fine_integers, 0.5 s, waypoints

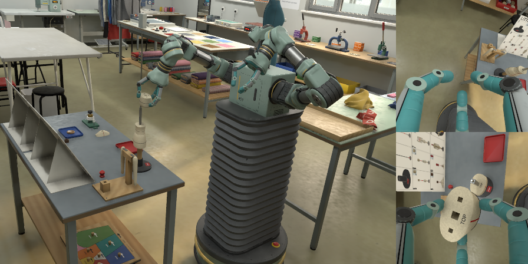R 616 -97 364, 30 -30 -90, -80 44 -41, 61, tips 0 -38 147, 33 19 147, -34 20 146. L 431 271 499, 64 -6 -77, 52 -70 49, 32, tips 0 24 146, 21 -12 146, -21 -12 146. Base. Camera 1411 1282 882, -57 -72 -38, -80 59 8
61610,-9670,36430,-14746,25664,-6392,6090,0,-3796,14658,3324,1907,14675,-3378,1965,14611,43052,27127,49877,24864,10165,8688,3215,0,2411,14629,2108,-1172,14647,-2091,-1176,14643,0,0,0

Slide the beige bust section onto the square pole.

60852,-14563,35630,-14756,26088,-6334,4623,0,-2983,14484,2399,1241,14452,-2498,1374,14365,43049,27042,49891,24882,10162,8701,3229,0,2462,14636,2090,-1110,14679,-2018,-1139,14658,3,8,-5
